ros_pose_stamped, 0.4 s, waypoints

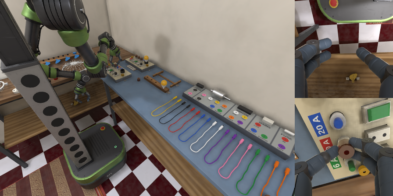R 446 197 863, -9 3 -100, -98 17 10, 14, tips 0 -15 142, 12 16 145, -12 16 146. L 103 219 619, 0 0 -100, -99 12 0, 40, tips 0 29 145, 12 -28 147, -12 -28 146. Base. Camera -31 -824 1413, 48 59 -65, 77 -64 0
right_pose: {position: {x: 0.4460, y: 0.1972, z: 0.8629}, orientation: {x: 0.641, y: -0.766, z: -0.043, w: 0.024}}
right_gripper: {position: 0.0136}
right_thumb: {thumb_x: 0.0000, thumb_y: -0.0147, thumb_z: 0.1420}
right_index: {index_x: 0.0115, index_y: 0.0161, index_z: 0.1452}
right_middle: {middle_x: -0.0115, middle_y: 0.0159, middle_z: 0.1458}
left_pose: {position: {x: 0.1032, y: 0.2188, z: 0.6189}, orientation: {x: 0.663, y: -0.749, z: 0.000, w: 0.001}}
left_gripper: {position: 0.0401}
left_thumb: {thumb_x: 0.0000, thumb_y: 0.0292, thumb_z: 0.1453}
left_index: {index_x: 0.0115, index_y: -0.0277, index_z: 0.1467}
left_middle: {middle_x: -0.0115, middle_y: -0.0284, middle_z: 0.1464}
base: {forward: 0.0000, left: 0.0000, turn_left: 0.000}

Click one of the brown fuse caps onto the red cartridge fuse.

right_pose: {position: {x: 0.4449, y: 0.1967, z: 0.8657}, orientation: {x: 0.642, y: -0.765, z: -0.041, w: 0.029}}
right_gripper: {position: 0.0003}
right_thumb: {thumb_x: 0.0000, thumb_y: 0.0137, thumb_z: 0.1262}
right_index: {index_x: 0.0115, index_y: -0.0114, index_z: 0.1328}
right_middle: {middle_x: -0.0115, middle_y: -0.0115, middle_z: 0.1336}
left_pose: {position: {x: 0.1044, y: 0.2196, z: 0.6190}, orientation: {x: 0.663, y: -0.749, z: 0.000, w: 0.002}}
left_gripper: {position: 0.0402}
left_thumb: {thumb_x: 0.0000, thumb_y: 0.0294, thumb_z: 0.1451}
left_index: {index_x: 0.0115, index_y: -0.0275, index_z: 0.1468}
left_middle: {middle_x: -0.0115, middle_y: -0.0284, middle_z: 0.1463}
base: {forward: 0.0001, left: 0.0002, turn_left: 0.000}
